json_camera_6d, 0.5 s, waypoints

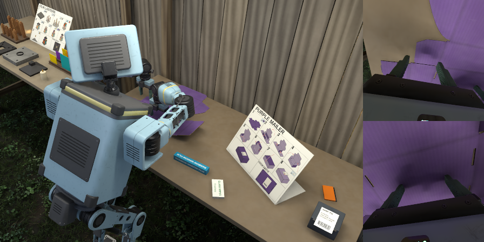R -135 -23 2118, -4 78 63, 81 39 -43, 104. L -227 -166 2246, -2 81 58, 79 37 -49, 70. Base. Camera 1324, 4 -78 -62
{"right": {"position": [-0.135, -0.023, 2.118], "rotation": [0.579, -0.494, 0.648, 0.815, 0.386, -0.433], "gripper": 0.104}, "left": {"position": [-0.227, -0.166, 2.246], "rotation": [0.611, -0.454, 0.649, 0.792, 0.369, -0.487], "gripper": 0.070}, "base": [0.000, 0.000, 0.000]}

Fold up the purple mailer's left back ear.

{"right": {"position": [-0.134, -0.012, 2.125], "rotation": [0.576, -0.491, 0.653, 0.817, 0.385, -0.430], "gripper": 0.104}, "left": {"position": [-0.225, -0.142, 2.271], "rotation": [0.615, -0.456, 0.644, 0.789, 0.373, -0.489], "gripper": 0.070}, "base": [0.000, 0.000, 0.000]}
